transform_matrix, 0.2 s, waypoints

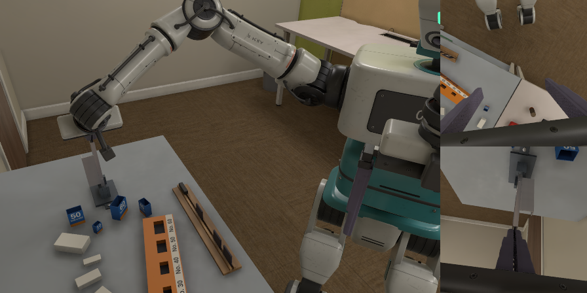R 303 -743 968, -46 -61 -64, 81 -59 -1, 3. L 441 -18 1079, 0 0 -100, 0 100 0, 128. Base. Camera 839 -104 1438, -75 -37 -55, -45 89 2
right matrix: 0.372 0.806 -0.461 0.303 0.522 -0.592 -0.614 -0.743 -0.768 -0.013 -0.641 0.968; gripper: 0.003
left matrix: -1.000 -0.002 0.000 0.441 -0.002 1.000 -0.001 -0.018 0.000 -0.001 -1.000 1.079; gripper: 0.128
base: 0.000 0.000 0.000

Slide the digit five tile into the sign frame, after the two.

right matrix: 0.371 0.806 -0.460 0.303 0.523 -0.591 -0.614 -0.743 -0.767 -0.013 -0.642 0.968; gripper: 0.020
left matrix: -1.000 -0.002 0.000 0.441 -0.002 1.000 0.000 -0.018 0.000 0.000 -1.000 1.079
